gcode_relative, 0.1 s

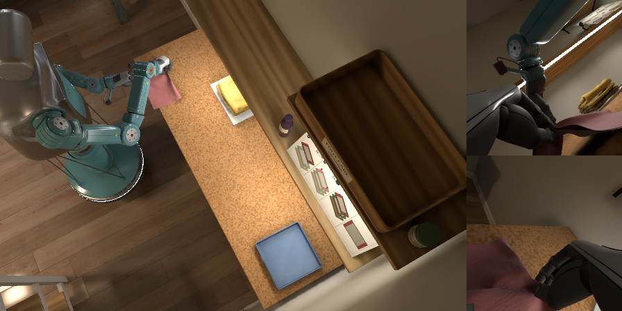R 532 10 63, 1 1 -100, 88 48 2, 0, tips 17 42 122, 20 57 125, 4 57 124. L 426 14 62, 82 -22 -53, -51 14 -85, 0, tips 13 -40 125, 20 -50 126, 4 -50 126. Base. Camera 393 -973 1698, 14 27 -95, 89 -47 -1

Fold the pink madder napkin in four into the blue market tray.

T1 G91 G1 X0.4 Y-0.1 Z3.8
T2 G91 G1 X0.2 Y0.5 Z3.8 A0.1 B0.3 C0.0 S0.0
